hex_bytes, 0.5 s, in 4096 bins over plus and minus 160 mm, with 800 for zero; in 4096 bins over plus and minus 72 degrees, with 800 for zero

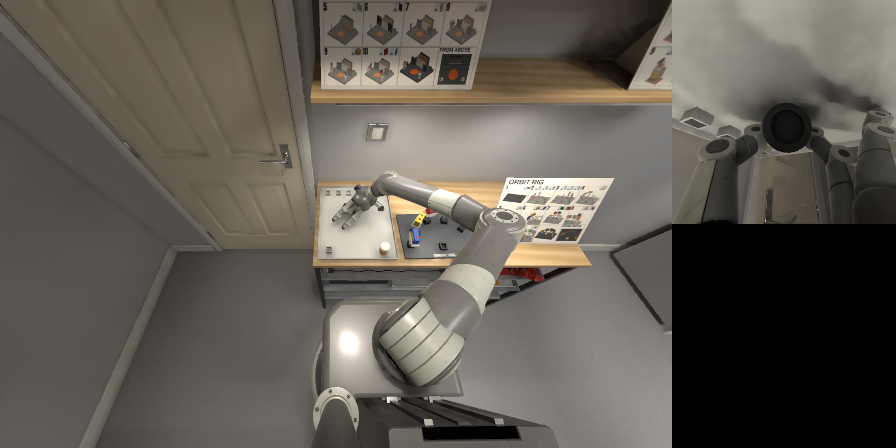R 67 874 675, -50 84 23, -46 -3 -88, 16, tips 0 -22 176, 30 113 167, 0 17 178, -30 116 165. Base. Camera 905, 0 84 55, 100 0 0

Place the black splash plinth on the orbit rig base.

72C8126B1800800800FDA8007F88028008058028008058048007BA82D800800800
